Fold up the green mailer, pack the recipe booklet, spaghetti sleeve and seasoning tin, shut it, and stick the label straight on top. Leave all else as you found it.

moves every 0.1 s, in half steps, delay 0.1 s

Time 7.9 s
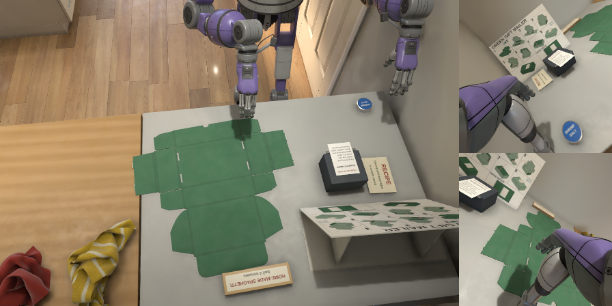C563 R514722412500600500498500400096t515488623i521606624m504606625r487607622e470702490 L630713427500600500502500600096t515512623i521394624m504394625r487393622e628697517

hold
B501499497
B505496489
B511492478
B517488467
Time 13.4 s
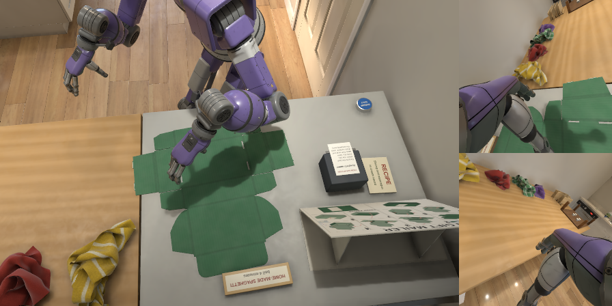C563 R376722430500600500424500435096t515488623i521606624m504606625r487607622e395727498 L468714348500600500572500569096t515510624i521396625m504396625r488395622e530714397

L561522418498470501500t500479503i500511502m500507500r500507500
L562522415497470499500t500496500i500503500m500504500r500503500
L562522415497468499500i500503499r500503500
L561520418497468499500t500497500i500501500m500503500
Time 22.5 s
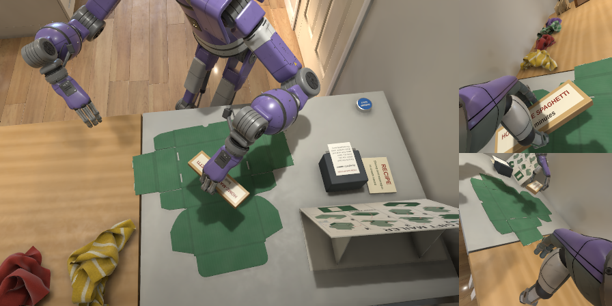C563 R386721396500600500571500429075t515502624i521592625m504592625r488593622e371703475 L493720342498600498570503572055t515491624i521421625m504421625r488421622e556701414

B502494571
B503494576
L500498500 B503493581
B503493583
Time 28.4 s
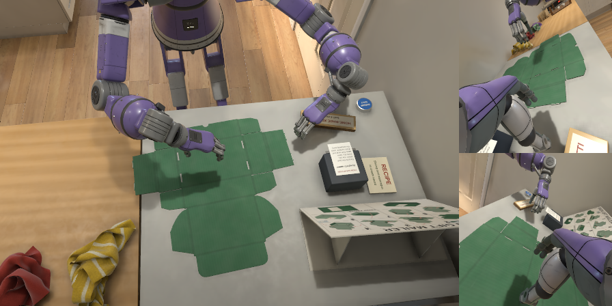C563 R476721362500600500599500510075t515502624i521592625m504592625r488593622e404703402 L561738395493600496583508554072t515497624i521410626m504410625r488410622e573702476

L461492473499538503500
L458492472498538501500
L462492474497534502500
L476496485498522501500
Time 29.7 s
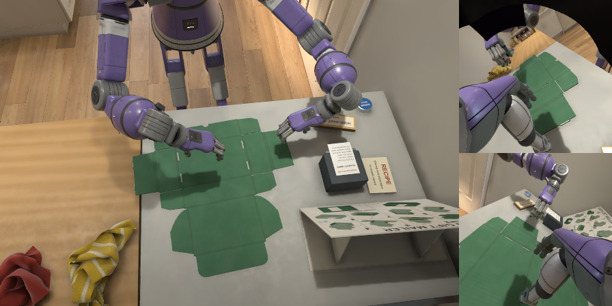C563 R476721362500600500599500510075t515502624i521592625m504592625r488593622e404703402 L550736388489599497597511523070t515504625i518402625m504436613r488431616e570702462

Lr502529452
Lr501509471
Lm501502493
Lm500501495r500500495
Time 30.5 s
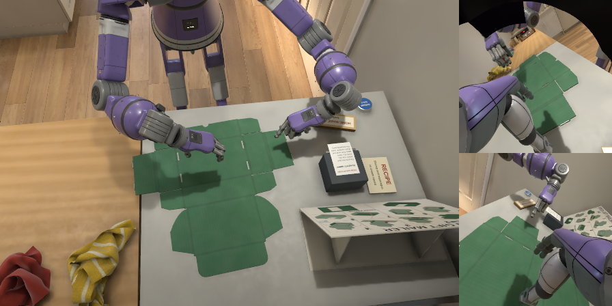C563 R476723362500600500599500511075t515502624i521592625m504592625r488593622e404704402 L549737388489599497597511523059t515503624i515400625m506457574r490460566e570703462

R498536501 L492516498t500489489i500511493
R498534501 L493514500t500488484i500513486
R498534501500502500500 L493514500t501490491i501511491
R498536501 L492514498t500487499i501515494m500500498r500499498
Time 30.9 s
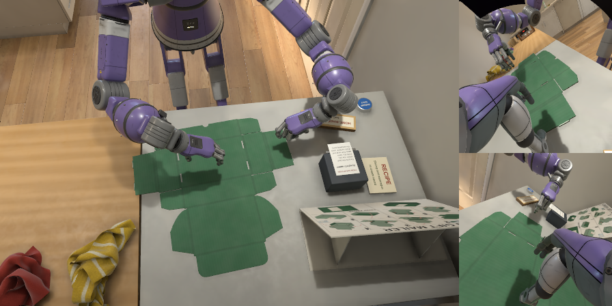C563 R476732362500600500600500510075t515502624i521592625m504592625r488593622e403707405 L548740388490599497597511523031t516485610i515420614m506457574r490460566e568704462

R499536503 L492516498t500500497i500500496m500499500r501500500
R501534502 L493514497t500497497i500502499m500499500r500500499
R499534503 L494514499t501488494i502511497m500500498r500500498
R498534501 L494514499t499502500i500500498m500500501r500500501
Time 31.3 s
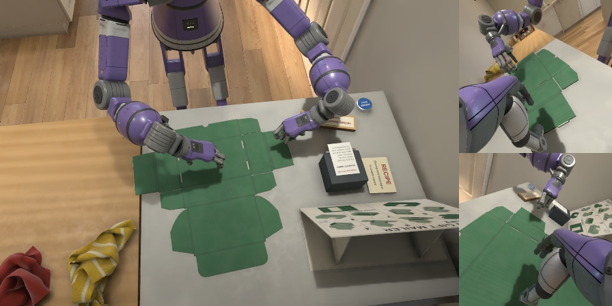C563 R476739363500600500600500510075t515502624i521592625m504592625r488593622e403709408 L546743387489599497597511523020t516477608i516428612m506456573r490460565e567705462

R498534501 L493516500t500507499i500494496
R500522500 L492514498
L492514498498500501500
L492514498
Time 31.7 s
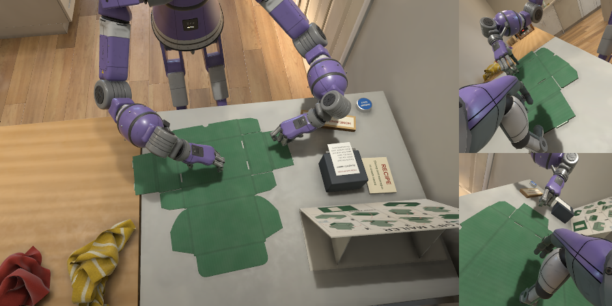C563 R476744363500600500600500510075t515502624i521592625m504592625r488593622e403711409 L545746387489599497597511523030t516484607i516422608m506456575r490460566e566707462

L493514500
hold
hold
hold
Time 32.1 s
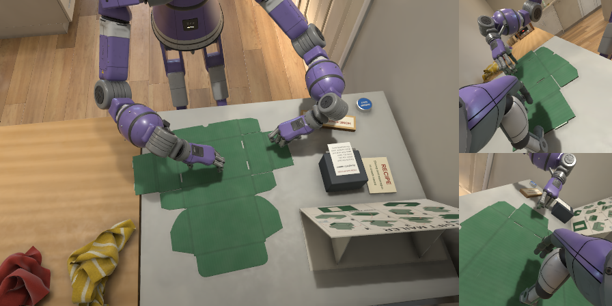C563 R476744363500600500600500510075t515502624i521592625m504592625r488593622e403711409 L544748387489599497597511523030t516484607i516422608m506456575r490460566e565707462

hold
R499528498 L499526498
R499550498 L499548498
R500546500 L499542498
R500526500 L500522500500500500500
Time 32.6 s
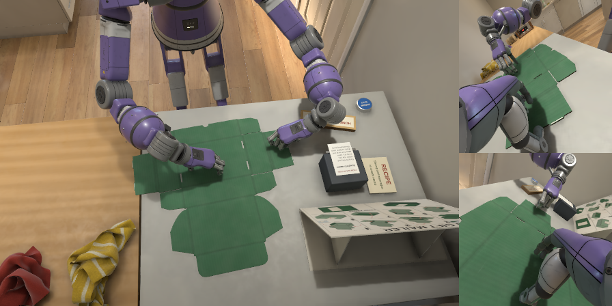C563 R476750363500600500600500510075t515502624i521592625m504592625r488593622e403712410 L543754387489599497597512523030t516484607i516422608m506456575r490460566e564709462

R498518501500502500500 L500514500
R498516501 L500512500
L500508500
hold
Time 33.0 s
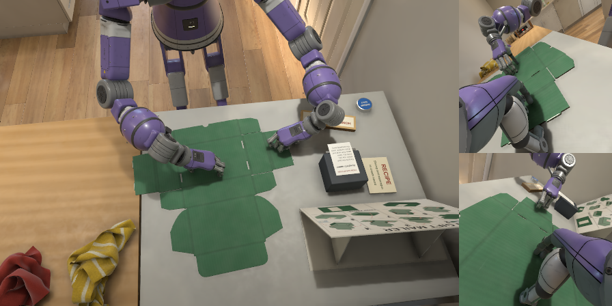C563 R476753363501600500600500509075t515501624i521592625m504592625r488593622e404713411 L544757387489599497597511523030t516484607i516422608m506456575r490460566e563709462

hold
R498522501 L497506499
R498532501 L496504498
R497534499 L491504497t500501501
R496534500t500503500m499502501 L487504494
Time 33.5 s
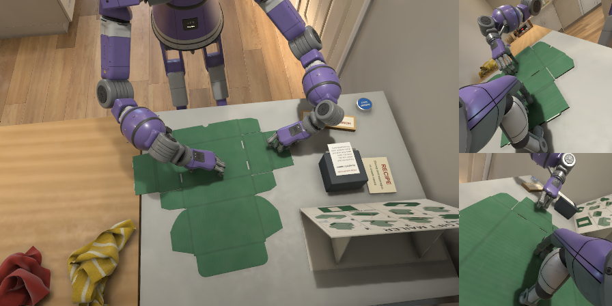C563 R476753363501600499600499509076t515500624i521591625m504590625r488593622e404713411 L543757387489599497597511523030t516484607i516422608m506456575r490460566e563710462

Rm499503501 L484504494
Rt499504501i500502500 L484504494
Rm499504502 L487498494
Rt499505501 L488490496
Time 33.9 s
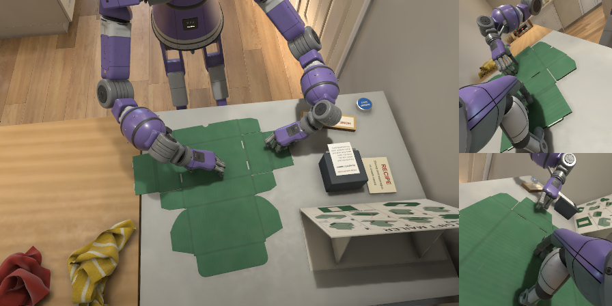C563 R476753363501600499600499509076t516500624i521591625m505590625r488593622e404713411 L541756387490599497597511523032t516486608i516422608m506456575r490460566e562710462

Rm499505502 L490484495t501498499
Rt499506501i499503500 L490476495t501496498
Rm498506502 L488472496t501495497
Rt498507501i499503500 L485468495
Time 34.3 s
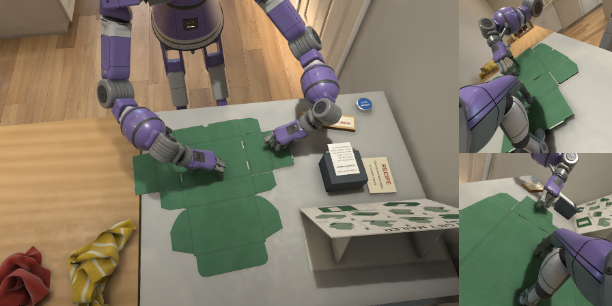C563 R476753363501600499600499509076t516499624i521591626m505590625r488593622e404713411 L540753386489599497597511523034t516488609i516422608m506456575r490460566e563710462

Rm498507502 L480470494t501494497
Rm498508502 L473472491t501494497
Rt499507501i500498500m499502501 L469476492t500494497
Rt500513501i500494501m500499501 L466482491t500494497
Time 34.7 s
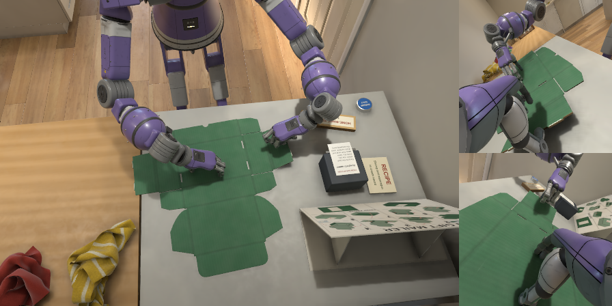C563 R476753363501600499600499509077t515499624i520593626m504589625r488593622e404713411 L538746386490599496597511523032t516486607i516422608m506456575r490460566e564708461

Rt500520500i500490500m500497500 L463486491
Rt500522500i500489500m500497500 L463488491
L469494492
Rt500519501i500491501 L480492494
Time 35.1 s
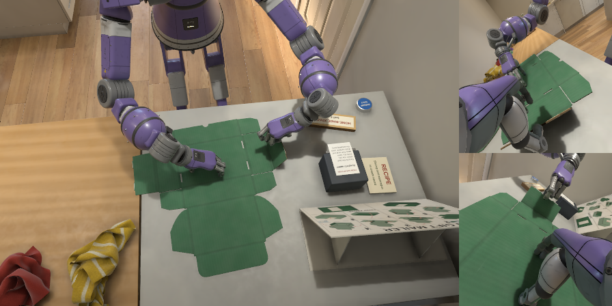C563 R476753363501600499600500509075t515500624i520591625m505590624r488593622e404713411 L533741385490599496597511523027t516481606i516422608m506456575r490460566e563708459

Rt500514501i500494501m500498501 L499462498t500501500
Rt500511501i500495501m500500501 L516436495t500503501
Rt500508500i500497500 L522460464497496499500t500504502
L518506429494494499500
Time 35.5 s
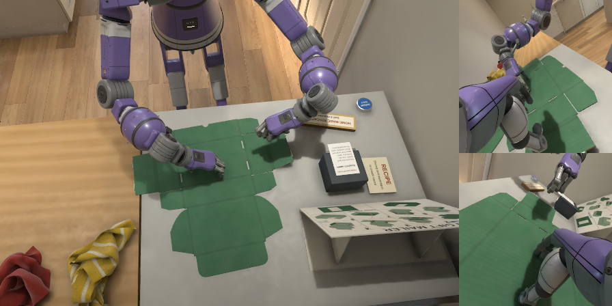C563 R476753362501600499600500509075t516500625i521591626m505589625r488593622e404713411 L533732384489599496597511523028t516482606i516422608m506456575r490460566e565705456

L514532410492494498500
Rt499507501m499501501 L509538411491494497500t500501500
Ri500498501m499502501 L497550421491492497500
Rt499506501 L483560433491492497500
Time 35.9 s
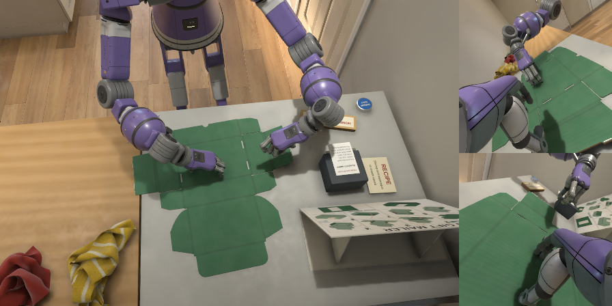C563 R476753362501600499600499509075t516500624i521591625m505589624r488593622e404713411 L535738366491599490596512527030t516484607i516422608m506456575r490460566e558705444

Rt499505501i500499501 L474568438490492495500
Rt499504500i500499500 L470568443490492495500
L480546465
Rt499505501 L493518485
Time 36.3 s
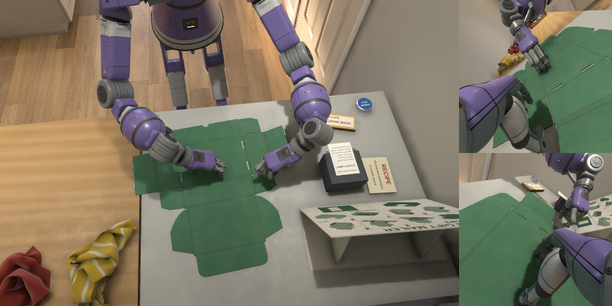C563 R476753362501600499600499509075t516500624i521591626m505589625r488593622e404713411 L530751355493599484594511531030t516484607i516422608m506456575r490460566e551707438

Rt499505501
hold
Rt499504500 L501504497
hold
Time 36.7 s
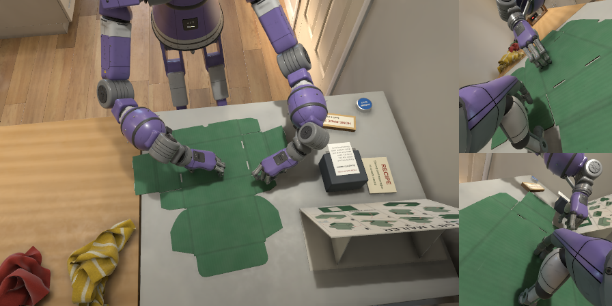C563 R476753362501600499600499509075t516499624i521591625m505589625r488593622e404713411 L530752354494598483594511532030t516484607i516422608m506456575r490460566e551707439

L501504494
Ri501500500 L501506494
hold
Rt499504501m499503501
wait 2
L502516496
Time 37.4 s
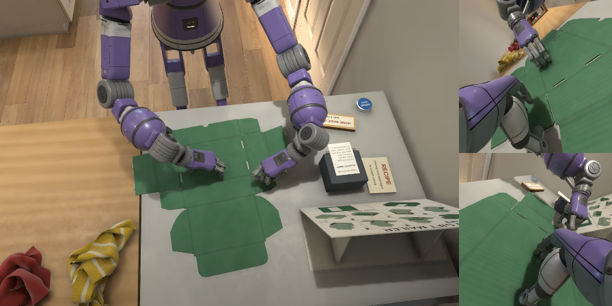C563 R476753362501600499600499509075t516499624i521591625m505589624r488593622e404713411 L530752354494598483594511532030t516484607i516422608m506456575r490460566e550707438

L502528496
L500528496
L498522497
L492514495
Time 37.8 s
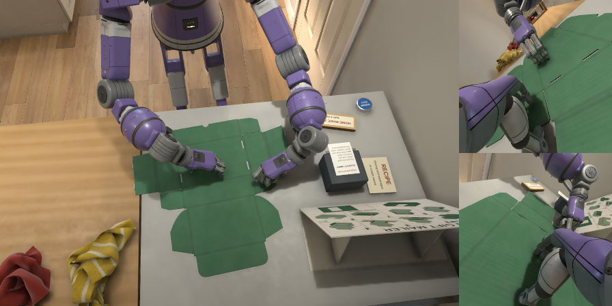C563 R476753362501600499600499509075t516500624i521591625m505589624r488593622e404713411 L530756354494598483594511532030t516484607i516422608m506456575r490460566e549707438

L490508495
L485508495
L488506496
L488502496
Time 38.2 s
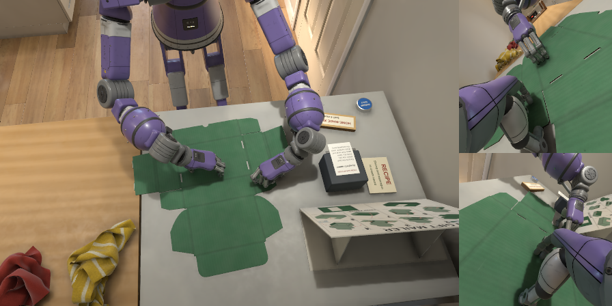C563 R476753362501600499600499509075t516499624i521591625m505589624r488593622e404713411 L528757353495598483594511532031t515485607i516422608m506456575r490460566e548707438

L491494497
L491486497499500503500
L491480497t501497499
L488476496
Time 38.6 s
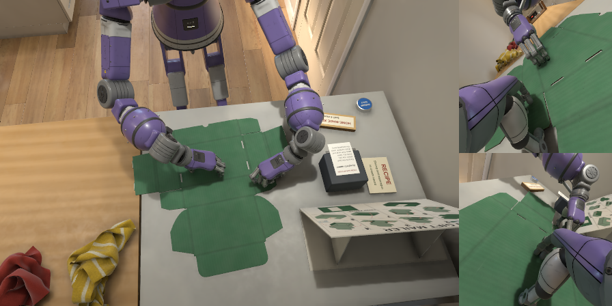C563 R476753362501600499600499509075t516499624i521591625m505588624r488593622e404713411 L528754353494598483594511532033t515487608i516422608m506456575r490460566e549707438

L484470494t502496498
L480468491t502495498
L476472492t502495497
L471476492t501495497
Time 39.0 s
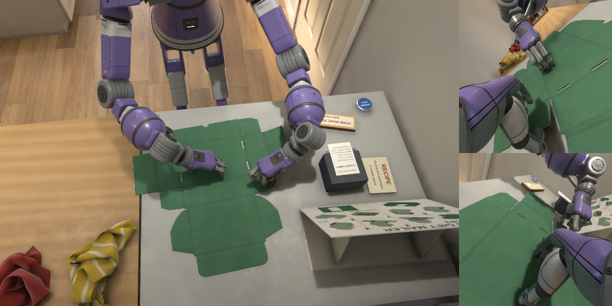C563 R476753362501600499600499509075t516499624i521591625m505588624r488593622e404713411 L526748353494598483594511532032t516486608i516422608m506456575r490460566e550706437

L469478492t501495498
L463480491t501496498
L463484491
L482484490
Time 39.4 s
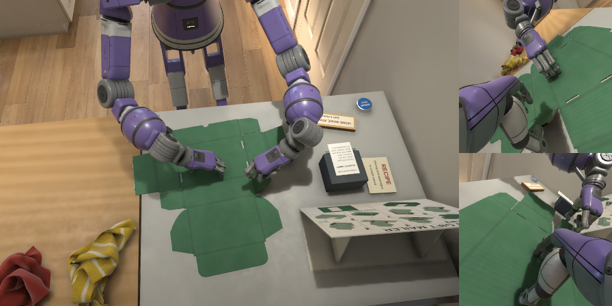C563 R476753362501600499600499509075t516499624i521591625m505588624r488593622e404713411 L521741352494598483594511532028t516482606i516422608m506456575r490460566e549706436

L509488492t501500500
L539512498t500502501
L556546506t499503501
L548578507t499503501
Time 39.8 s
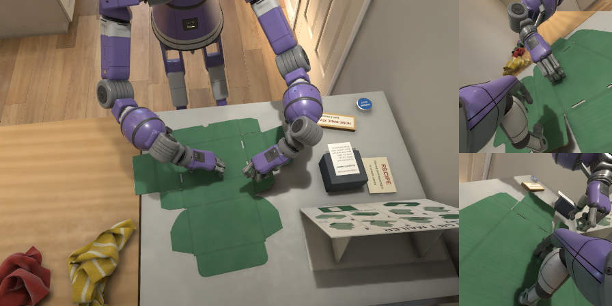C563 R476753362501600499600500509075t516500624i521591625m505589624r488593622e404713411 L523740351494598483594511531027t517481606i516422608m506456575r490460566e550705435

L524588501
L487562494
L460524490
L460488490
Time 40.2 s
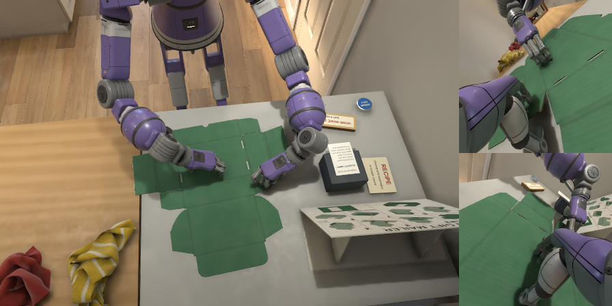C563 R476753362501600499600500509075t516500624i521591625m505589624r488593622e404713411 L527755352493598483594512532030t516484607i516422608m506456575r490460566e547707436

L467460490
L464446488
L451450486
L434462483
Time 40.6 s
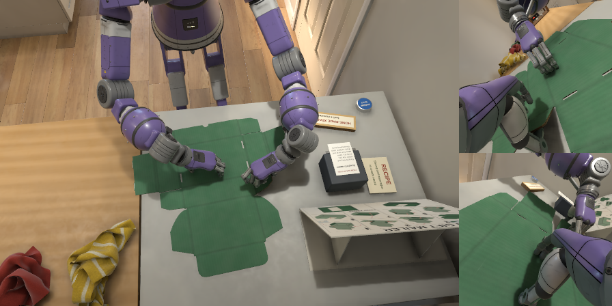C563 R476753362501600499600500509075t516499624i521591625m505589624r488593622e404713411 L518747350494598483594512532030t516485607i516422608m506456575r490460566e546707435

L426480481
L431506482
L439524482
L453536485
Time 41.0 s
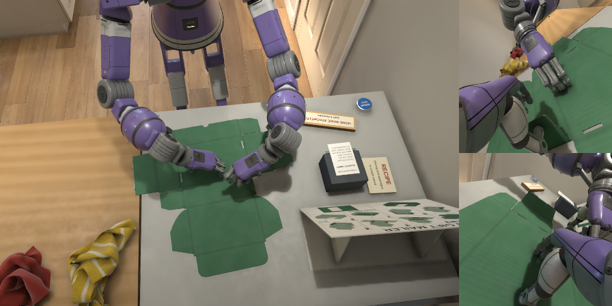C563 R476753362501600499600500509075t516499624i521591625m505589624r488593622e404713411 L504744347494598483594512532031t516485607i516422608m506456575r490460566e539708431

L465542489
L477540494
L487534494
L492526495
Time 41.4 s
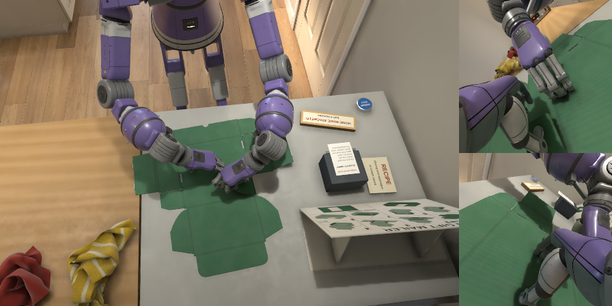C563 R476753362501600499600500509075t516500624i521591625m505589624r488593622e404713411 L497751346494598483594512532030t516485607i516422608m506456575r490460566e535709430

L497520495
L498512497
L501506497
L506488498
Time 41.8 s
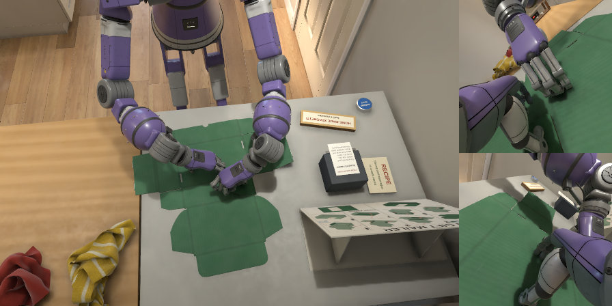C563 R476753362501600499600500509075t516499624i521591625m505589624r488593622e404713411 L496754346494598483594511532030t516484607i516422608m506456575r490460566e534709430

L514466500
L528454503
L537458505
L539470506
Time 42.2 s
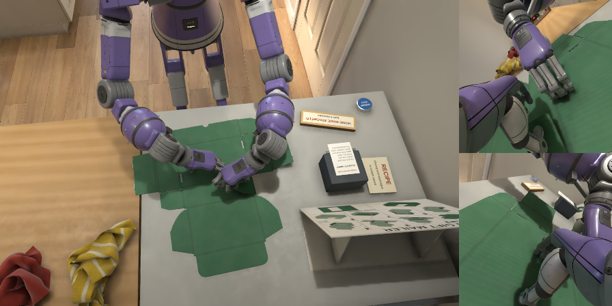C563 R476753362501600499600500509075t516500624i521591625m505589624r488593622e404713411 L500747347494598483594512532030t516484607i516422608m506456575r490460566e538708431

L538480504
L538488504
L534488504
L534458504
